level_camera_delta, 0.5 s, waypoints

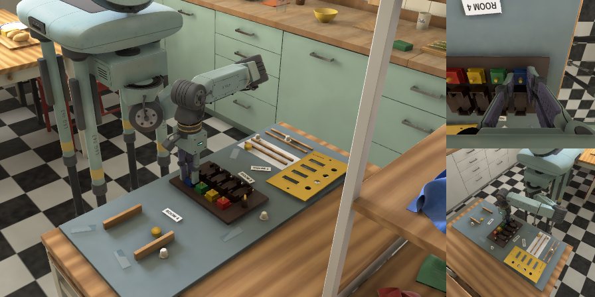R -79 713 1012, 0 100 0, -68 0 74, 23. Base. Camera 770, 1 53 85, 100 -1 0

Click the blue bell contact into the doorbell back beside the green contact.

R500509500500499500491 B500500500
